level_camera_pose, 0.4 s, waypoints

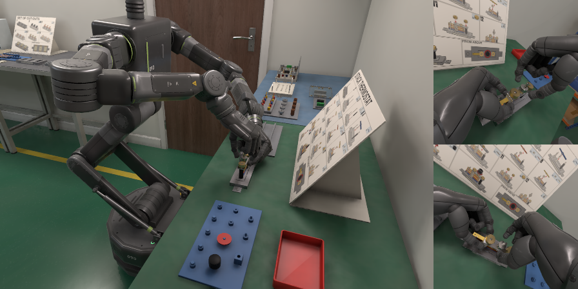R 85 418 668, 0 100 0, 94 0 -34, 17, tips 14 25 124, 15 70 126, 7 43 73, -10 40 65, -21 39 59. L 98 457 699, -55 47 -69, -78 0 62, 6, tips 15 -32 124, 15 -61 125, 7 -44 66, -10 -42 58, -22 -41 53. Base. Camera 491, 1 50 87, 100 -1 0
R521604417500600500594500466017t500500500i500500500m500500500r500500500l500500500 L524614425445547431422500562006t500500500i500500500m500500500r500500500l500500500 B500500500

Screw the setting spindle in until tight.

R521604417500600500595500467021t501496500i500504500m500501504l500501500 L525614425445547431422500562000t500494498i500505499r500499500
